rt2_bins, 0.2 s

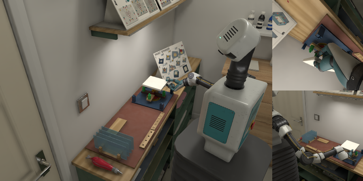R 578 -477 145, 94 28 18, 14 14 -98, 3, tips 15 35 123, 16 61 124, 7 45 62, -10 43 56, -22 41 51. Base. Camera -187 728 970, 56 -63 -54, -75 -66 -1

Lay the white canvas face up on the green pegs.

0 133 135 123 130 127 131 255 128 128 128 128 128 128 128 128 128 128 128 128 128 128 128 128 128 128
